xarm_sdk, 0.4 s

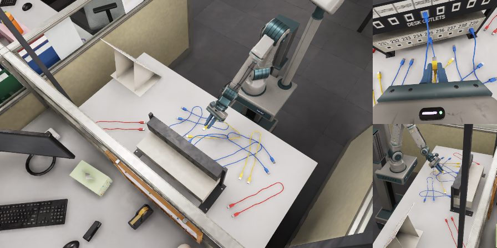R 516 -28 168, 68 -11 -72, -16 -99 -1, 13. Base. Camera 1088 348 1431, -35 -33 -88, -63 77 -4
arm.set_servo_cartesian([516.5, -28.4, 167.7, -179.4, -43.6, -9.9])
arm.set_gripper_position(98)
base.move(0.0, 0.0, 0.0)

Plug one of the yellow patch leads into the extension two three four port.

arm.set_servo_cartesian([567.8, 10.0, 111.1, -178.9, -43.7, -1.7])
arm.set_gripper_position(0)
base.move(0.2, 0.0, 0.0)
